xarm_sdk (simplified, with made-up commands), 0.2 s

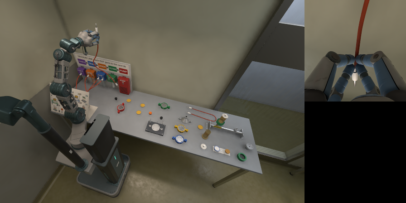R 107 -584 710, -14 -98 -10, 69 -17 71, 9, tips 0 -14 158, 15 0 157, 0 14 159, -15 0 157. Base. Camera -583 343 1183, 14 -65 -75, -96 -28 6
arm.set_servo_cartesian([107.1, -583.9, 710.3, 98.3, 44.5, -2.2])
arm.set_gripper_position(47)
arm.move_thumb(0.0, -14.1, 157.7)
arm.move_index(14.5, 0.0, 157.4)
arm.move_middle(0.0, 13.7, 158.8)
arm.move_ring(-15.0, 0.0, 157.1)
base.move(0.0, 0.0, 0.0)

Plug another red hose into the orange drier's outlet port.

arm.set_servo_cartesian([106.6, -583.8, 710.5, 98.2, 44.5, -2.3])
arm.set_gripper_position(0)
arm.move_thumb(0.0, 11.6, 141.7)
arm.move_index(-19.4, 0.0, 132.4)
arm.move_middle(0.0, -24.2, 130.8)
arm.move_ring(19.8, 0.0, 132.1)
base.move(40.4, 0.0, -0.1)
